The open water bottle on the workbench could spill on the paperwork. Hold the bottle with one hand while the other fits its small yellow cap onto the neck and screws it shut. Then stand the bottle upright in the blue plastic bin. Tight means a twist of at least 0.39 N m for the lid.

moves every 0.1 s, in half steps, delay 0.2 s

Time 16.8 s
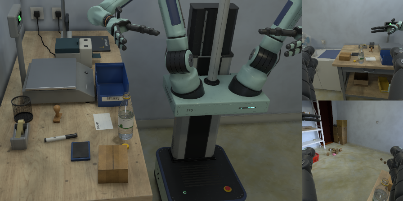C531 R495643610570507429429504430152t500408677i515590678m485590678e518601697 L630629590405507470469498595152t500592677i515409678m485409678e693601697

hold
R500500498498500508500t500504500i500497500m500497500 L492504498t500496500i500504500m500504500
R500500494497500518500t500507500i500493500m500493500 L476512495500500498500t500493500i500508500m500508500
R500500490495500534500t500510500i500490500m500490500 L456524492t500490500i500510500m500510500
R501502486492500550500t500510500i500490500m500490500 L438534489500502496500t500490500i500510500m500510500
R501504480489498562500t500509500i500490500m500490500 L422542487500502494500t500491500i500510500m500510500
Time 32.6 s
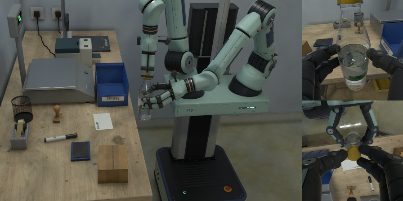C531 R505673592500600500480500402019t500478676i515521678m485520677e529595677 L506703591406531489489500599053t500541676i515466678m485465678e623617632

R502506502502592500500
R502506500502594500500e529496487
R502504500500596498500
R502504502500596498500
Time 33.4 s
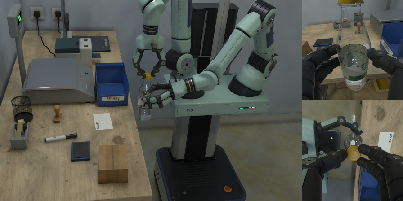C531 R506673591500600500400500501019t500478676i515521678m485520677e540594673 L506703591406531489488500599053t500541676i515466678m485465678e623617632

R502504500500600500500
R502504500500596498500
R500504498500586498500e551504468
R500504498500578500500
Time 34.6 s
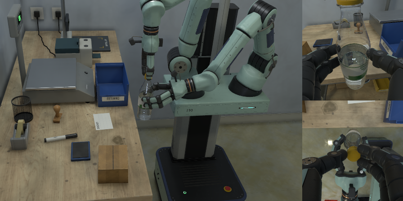C531 R506673591500600500497500600019t500478676i515518677m485521677e566596656 L506703590406531490489500599053t500541676i515466678m485465678e623617631

R502502500500512500500i500488496m500481493
hold
hold
Rt500520492i500491496
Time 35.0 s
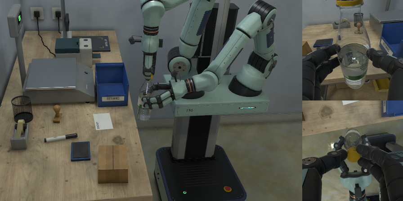C531 R506673591500600500506500600018t500478676i515516676m485522678e568597654 L506703590405531490489500599053t500541676i515466678m485464678e623617631

Rt500510497i500495498m500491497
R500500502t500499500i500500501m500499500
Ri500501500m500501500
R500498502
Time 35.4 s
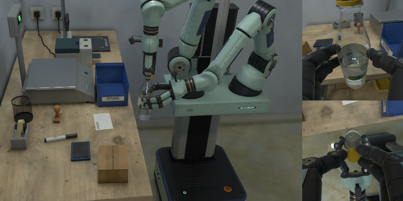C531 R506673591500600500506500600020t500477677i515517677m485523678e568597655 L506702590405531490489500599053t500541676i515466678m485465678e623617632

R502498500500494500500t500500499i500502500m500501500
R502500500500484500500t500499499i500503500m500501500
R502500500500470500500t500495500i500508501m500505500
R502498500500462500500t500491500i500515501m500510500
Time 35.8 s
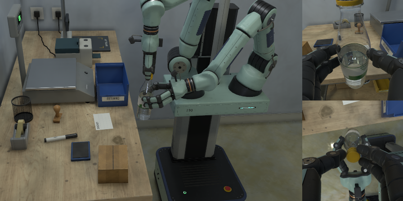C531 R506673591500600500501500600024t500475676i515518676m485525678e567596656 L506702590406531489488500599053t500541676i515466678m485465678e623617632

R502498500500458500500t500490500i500513501
R502498500500460500500t500495500i500508501m500504500
R502498502500468500500
R502498500500478500500
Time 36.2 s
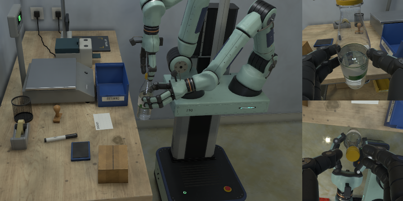C531 R507673591500600500472500596044t500465676i515531678m485533678e561595661 L506702590406531489488500599053t500541676i515466678m485465678e623617632

R502500500500490500500
hold
hold
hold
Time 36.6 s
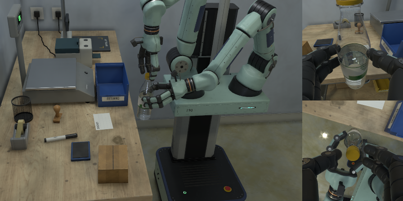C531 R507673591500600500463500593044t500466676i515532678m485533678e559594662 L506702590406531489488500599053t500541676i515466678m485465678e623617632

R502496500t500503500i500496500m500497500
R504496498t500504500i500495500m500495500
R504496498t500504500i500495500
Rt500504500i500495500m500495500
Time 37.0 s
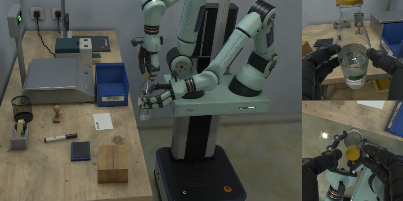C531 R507672591500600500463500593041t500467676i515531678m485531678e559594662 L506702590406531489488500599053t500541676i515466678m485465678e623617632

Rt500504500i500495500m500495500
Rt500504500i500495500m500495500
Rt500504500i500495500m500495500
Rt500504500i500495500m500495500
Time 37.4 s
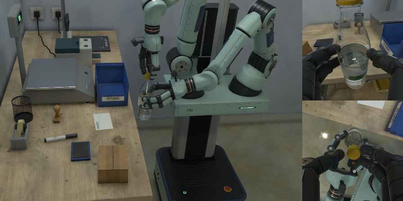C531 R507672590500600500463500593029t500473676i515524678m485525678e559594662 L506702590406531489488500599053t500541676i515466678m485465678e623617632

Rt500504500i500499500m500495500
Rt500501500m500495500
Ri500498499m500499500
Rt500508497i500491497m500494497
